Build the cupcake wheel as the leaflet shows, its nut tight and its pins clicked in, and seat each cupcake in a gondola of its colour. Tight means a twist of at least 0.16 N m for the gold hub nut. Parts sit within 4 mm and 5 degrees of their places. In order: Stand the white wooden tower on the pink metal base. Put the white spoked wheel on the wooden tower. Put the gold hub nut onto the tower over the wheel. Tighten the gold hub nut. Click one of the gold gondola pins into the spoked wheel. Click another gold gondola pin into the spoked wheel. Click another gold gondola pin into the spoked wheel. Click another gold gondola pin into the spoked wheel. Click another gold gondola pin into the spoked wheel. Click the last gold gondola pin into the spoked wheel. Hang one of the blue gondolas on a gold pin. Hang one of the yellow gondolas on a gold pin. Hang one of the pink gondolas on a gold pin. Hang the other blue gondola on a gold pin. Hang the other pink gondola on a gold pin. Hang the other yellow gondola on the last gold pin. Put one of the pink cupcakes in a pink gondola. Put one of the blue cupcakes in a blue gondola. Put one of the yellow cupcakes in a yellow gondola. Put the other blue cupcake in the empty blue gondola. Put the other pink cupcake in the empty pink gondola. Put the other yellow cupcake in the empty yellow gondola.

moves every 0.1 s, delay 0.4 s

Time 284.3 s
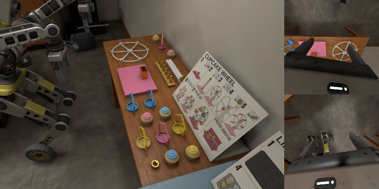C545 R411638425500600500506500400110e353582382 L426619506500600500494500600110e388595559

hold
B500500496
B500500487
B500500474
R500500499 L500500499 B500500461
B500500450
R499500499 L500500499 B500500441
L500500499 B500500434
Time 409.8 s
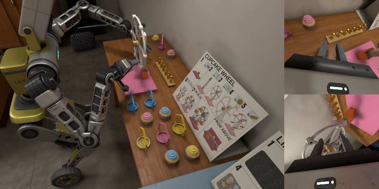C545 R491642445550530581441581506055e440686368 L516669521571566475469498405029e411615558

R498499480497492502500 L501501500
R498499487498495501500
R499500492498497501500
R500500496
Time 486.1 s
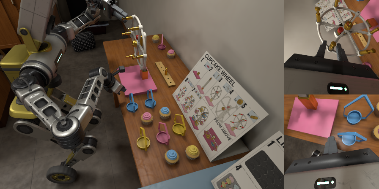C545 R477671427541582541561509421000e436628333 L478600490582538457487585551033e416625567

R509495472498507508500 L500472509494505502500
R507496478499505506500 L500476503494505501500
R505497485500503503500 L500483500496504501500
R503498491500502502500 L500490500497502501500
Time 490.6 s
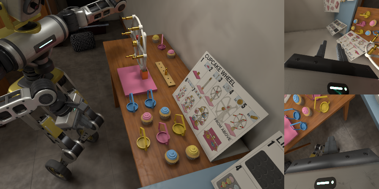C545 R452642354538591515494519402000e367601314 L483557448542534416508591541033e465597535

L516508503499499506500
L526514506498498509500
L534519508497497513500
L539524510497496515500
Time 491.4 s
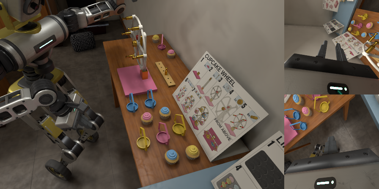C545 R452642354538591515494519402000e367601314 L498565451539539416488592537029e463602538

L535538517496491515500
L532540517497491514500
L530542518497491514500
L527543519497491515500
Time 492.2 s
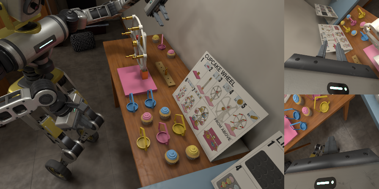C545 R452642354538591515494519402000e367601314 L531602467537548421437576516029e457610544

L509546523498492517500
L505546524499492517500
L501545524499493517500
L498545523499494517500
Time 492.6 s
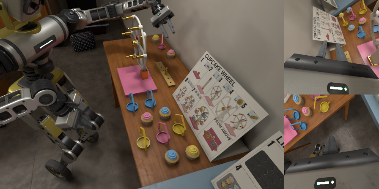C545 R452642354538591515494519402000e367601314 L537620475535554423420560506029e455613546

L495545523500494517500
L494545522500494518500
L494544521500495517500
L495541518500495515500e505508495
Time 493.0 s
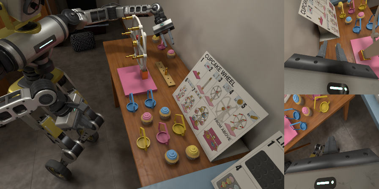C545 R452642354538591515494519402000e367601314 L538643487527561426406534494029e453616547

L495537513500496513500e505508494
L497531508500497510500e506510492
L498525502500498508500e505509492
L499516499500498504500
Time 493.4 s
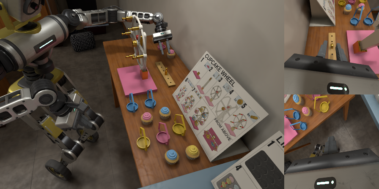C545 R452642354538591515494519402000e367601314 L535660495518566427402512487029e454619545

L501508497500499501500
L501504499
L500502499
hold
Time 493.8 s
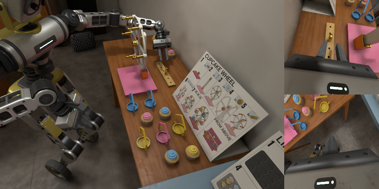C545 R452642354538591515494519402000e367602314 L534671497513567427401500483029e456623542

hold
hold
L503505494
L505511488500500501500
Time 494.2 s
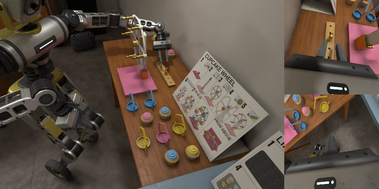C545 R452642354538591515494519402000e367602314 L534672496513568427401500483029e456623542

L506516482
L506519480
L505517482
L503513486
L502509490
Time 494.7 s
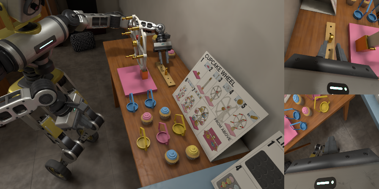C545 R452642354538591515494519402000e367602314 L536677492512568427401499483029e459626538

L501506493
L501503497
hold
hold
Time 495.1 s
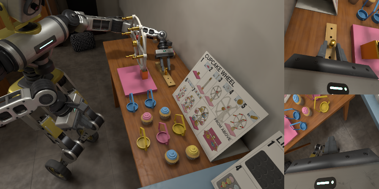C545 R452642354538591515494519402000e367602314 L537682485512568427401500483029e461630534

L500500500500500500472
hold
hold
hold
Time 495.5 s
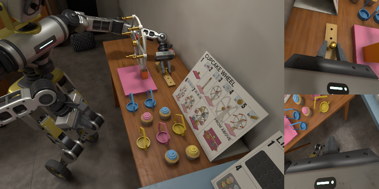C545 R452642354538591515494519402000e367602314 L538684484512568427401500483029e461630533

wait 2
L500493500
L500487500
L500482500
L499481501
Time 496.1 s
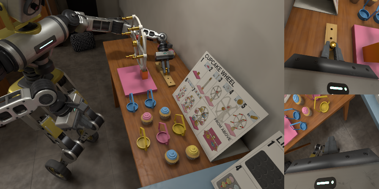C545 R452642354538591515494519402000e367602314 L538684484512568428401500483014e461630533

L494484504498499502500
L488488507496499505500
L481491512494498509500
L475491517492497512500
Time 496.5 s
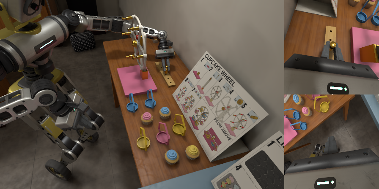C545 R452642354538591515494519402000e367602314 L538677484512568428401500483014e461627536

L470491520490496514500
L467491520490496515500
L467491520490496515500
L467492521489497515500
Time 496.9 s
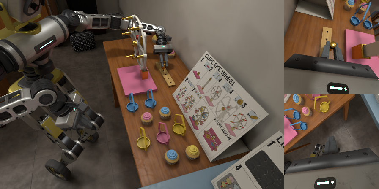C545 R452642354538591515494519402000e367602314 L531672488508564423403489480014e455624542

L468492520489497515500
L469491518490496515500
L471491516491497516500
L473491513491498516500
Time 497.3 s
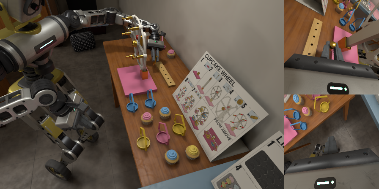C545 R452642354538591515494519402000e367602314 L515668499500550414411461478015e447618551

L475491509491498517500
L477490506491499517500
L479490504492500517500
L480491503492500517500
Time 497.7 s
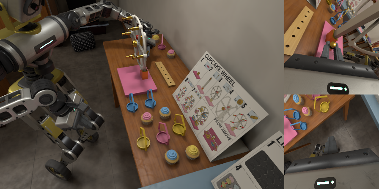C545 R452642354538591515494519402000e367602314 L502664506494536407424438481015e442609555

L482491501492500517500
L484490499493501517500
L485490498493501518500
L486491498493501518500
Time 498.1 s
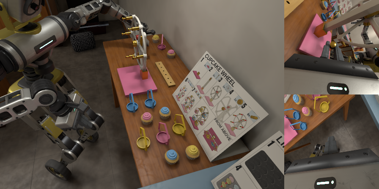C545 R452642354538591515494519402000e367602314 L494660508488524404441420488015e441605556

L488491497493501517500
L489491496493501517500
L489492496493502517500
L490492496493502517500
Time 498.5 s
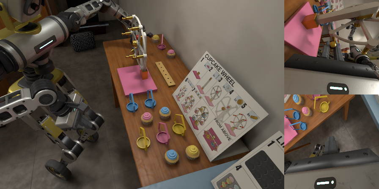C545 R452642354538591515494519402000e367602314 L486655507483507402468405499015e441604556

L492492495493502517500
L492491495493502517500
L492492495493502518500
L493492495494502518500
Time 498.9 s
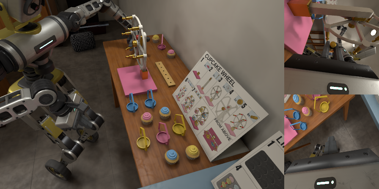C545 R452642354538591515494519402000e367602314 L482652506481493402490401509015e441605556

L494492494494503517500
L494492494493503517500
L495493494493502517500
L495493495494502517500
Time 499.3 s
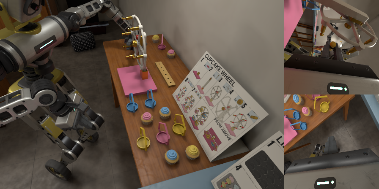C545 R452642354538591515494519402000e367602314 L478648504482478404518403519015e440606556

L495492495494503517500
L496492494493503517500
L496493494493502517500
L496494494494502516500
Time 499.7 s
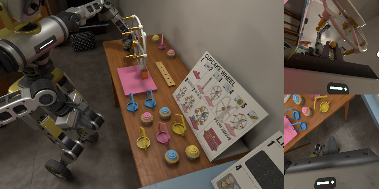C545 R452642354538591515494519402000e367602314 L476645501486464408543414527015e440606556

L498496497497502510500
L500499499
hold
hold
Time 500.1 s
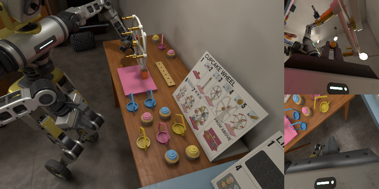C545 R452642354538591515494519402000e367602314 L474641498494452412565432533015e440606556

L498497497497501507500
L497495494494502515500
L497494494493503518500
L497494494493503517500
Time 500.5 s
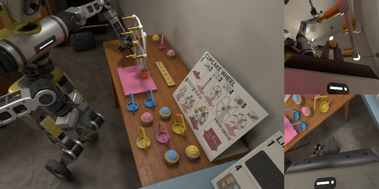C545 R452642354538591515494519402000e367602314 L473641498496451413569436533015e440606556

L497494493493503517500
L497495493493503517500
L497495493494503517500
L497495493494503517500
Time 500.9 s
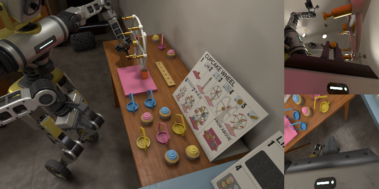C545 R452642354538591515494519402000e367602314 L472638495506442419584458535015e440606556

L498495493493503517500
L498496492493503517500
L497496492493503517500
L497496492493503517500
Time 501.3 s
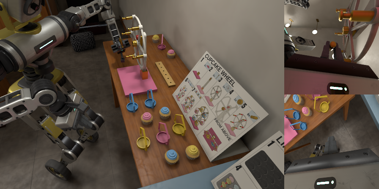C545 R452642354538591515494519402000e367602314 L471636492518437424593486534015e440605556

L498497491493504517500
L498498490493504516500
L498499490493503516500
L498499490493503517500
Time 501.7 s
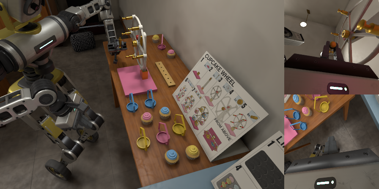C545 R452642354538591515494519402000e367602314 L470634488534436431594518529015e440605556

L498499489492503517500
L499500488492503517500
L499501487492504516500
L499502487492504516500
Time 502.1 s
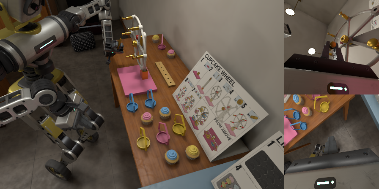C545 R452642354538591515494519402000e367602314 L469633484545439435588542522015e440605557

L500504486492503516500
L501506485491503516500
L502508484490504516500
L504510484490504515500
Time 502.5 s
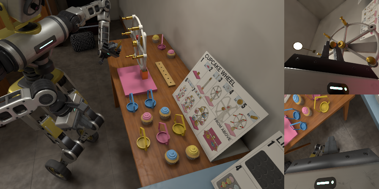C545 R452642354538591515494519402000e367602314 L469634477558445441573567509015e439609557

L505513483490503515500
L506515482490503515500
L508517482489503514500
L510519483489503514500
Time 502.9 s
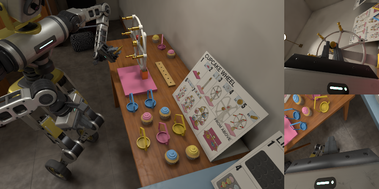C545 R452642354538591515494519402000e367602314 L470637471567450445557582496015e438618556

L511519484489503515500e500524489
L513518484489503514500
L515517485490503513500
L516515489492502511500
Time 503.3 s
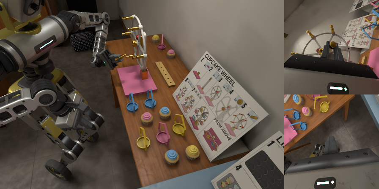C545 R452642354538591515494519402000e367602314 L474646462576458450535591477015e435631553

L518512493494502509500
L519508496495501506500
L515504499497501503500
L509502501
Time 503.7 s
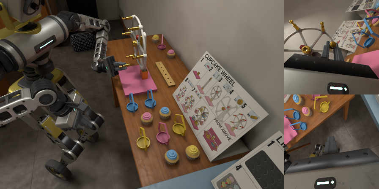C545 R452642354538591515494519402000e367601314 L480652457581465453518591463015e436640548

hold
L502500501
hold
hold
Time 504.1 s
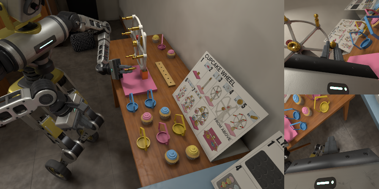C545 R452642354538591515494519402000e367601314 L486655456582467453512590459015e437641547

hold
L504500500500499501500
L508501500
L509501501500499500500
L508500502
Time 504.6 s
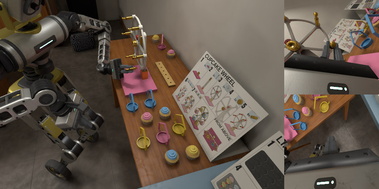C545 R452642354538591515494519402000e367601314 L487655456582467453512590459015e437641547

L507500501
L507500501
L507500502500499501500
L506500502
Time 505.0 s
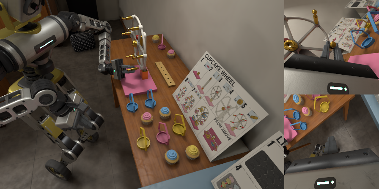C545 R452642354538591515494519402000e367601314 L490655457583468454512590459015e438641546

hold
hold
hold
L505501502
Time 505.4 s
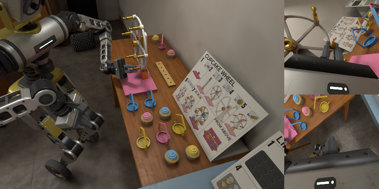C545 R452642354538591515494519402000e367601314 L492655457583468455512590459015e439640546

L508501502
L509500503
L509500503
hold
hold
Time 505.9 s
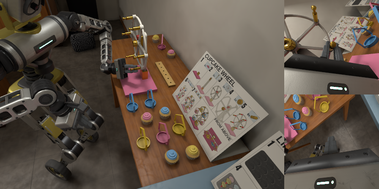C545 R452642354538591515494519402000e367601314 L493655457583468454512590459015e439640546

R505502507501499499526 L503500501
R510505514502497497500 L501501501500500500500
R514510521502495496500 L500501501500501500500
R518514526500495496500 L499501500500501500518
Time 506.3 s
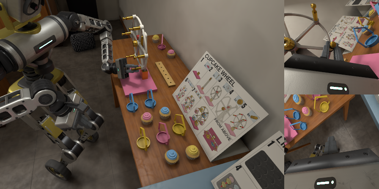C545 R452642354538591515494519402000e367601314 L494655458583468454512590459015e439639546

R521519531496494495500
R522522534491494494500 L499500500
R521523536490495494500e540505512 L495500501
R520522538492494492500e537508514 L490502502
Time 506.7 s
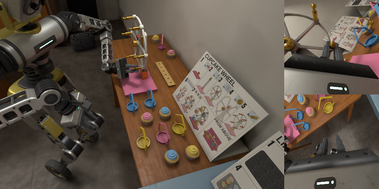C545 R457645361541589519500521402026e374604315 L494655458583468453512590459015e439639547

R519521539494494491500e534513516 L484504503
R517521541496494490500e531517517 L479505504
R516520541499494489500e526519517 L477505505
R515519539500494489500 L478504506
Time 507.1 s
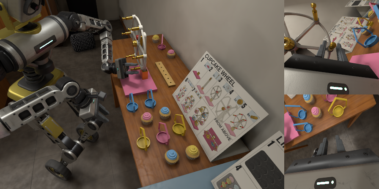C545 R467655376547587512510509401026e390607320 L492655458583468453512590459033e438639547

R514517534501494491500 L485502507500501499500
R513516528501495493500 L495501508500502498500
R513514519500497495500 L506499510500503497500
R511513513500498497500 L512497510499504496500
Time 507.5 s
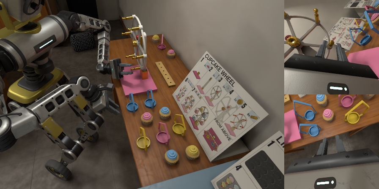C545 R474664394559580513520502402026e403615328 L483657460583468453511590459033e435639549

R507509507 L511496507499503497500
R504505502500500499500 L507498504
R503502500 L504499502500501500500
hold
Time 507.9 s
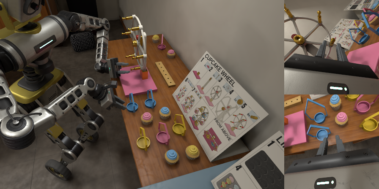C545 R480671406565574518526500403026e409622334 L482657464580466450513590458033e436635551

hold
hold
hold
R505505502
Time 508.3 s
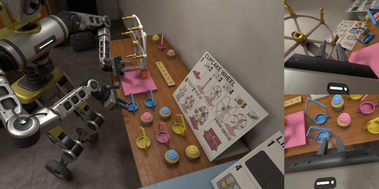C545 R482673407566573518527500404026e409623335 L485657466578464448514590458033e437633551

R511511504
R516516505
R518518505501500500500
R516517504
R512514503
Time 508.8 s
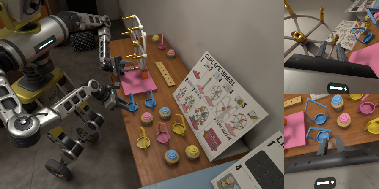C545 R484676408566573518526500404026e410624337 L485657466578464449514590458033e437633551

R508509502
R505505502
hold
R500501500
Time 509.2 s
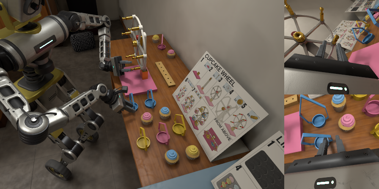C545 R491683409566573518526501404026e414628342 L485657465578464449513590458033e437633551

R500500500500500500474
R500500500
hold
hold
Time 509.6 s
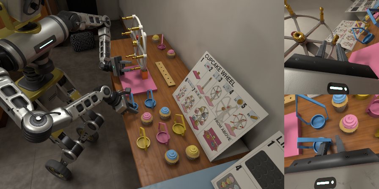C545 R492684410566573519527501404026e414628343 L485657466578464449513590457033e437633551

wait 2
R500492500
R500484500
R500478500
R500475501
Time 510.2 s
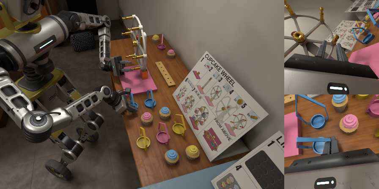C545 R492684410566573519527500404002e414628343 L485657465578464449513590458033e437633551

R499473507499499500500
R497470513498498500500
R495466521498497499500
R494462527498496499500
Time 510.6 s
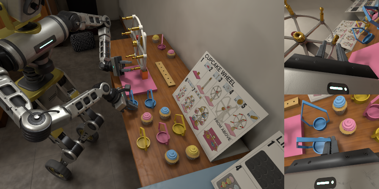C545 R492677410566573518527500404002e415623341 L485657465578464449513590458033e437633551

R493459529498496500500
R492458528499497501500
R491458527500498502500
R490457525502499503500
